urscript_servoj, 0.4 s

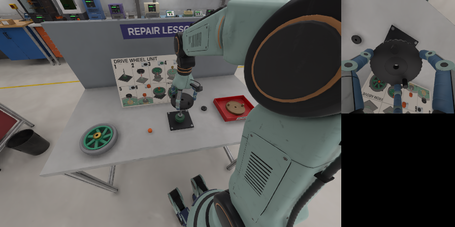R joints 10 2 98 2 69 -84, 413 -72 168, 0 0 -100, 30 95 0, 109, tips 0 -66 147, 52 29 148, -54 30 147. Torso joints 158. Base. Camera 51 175 556, 59 -30 -75, -45 -89 0
servoj([0.1821, 0.0362, 1.7146, 0.0354, 1.2024, -1.4589])
rq_move(59)
set_thumb([0.000, -0.066, 0.147])
set_index([0.052, 0.029, 0.148])
set_middle([-0.054, 0.030, 0.147])
set_torso([0.158])
set_base([0.000, 0.000, 0.0000])

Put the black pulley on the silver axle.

servoj([0.1680, 0.0477, 1.7497, 0.0319, 1.1553, -1.4446])
rq_move(86)
set_thumb([0.000, -0.043, 0.148])
set_index([0.028, 0.013, 0.146])
set_middle([-0.027, 0.008, 0.144])
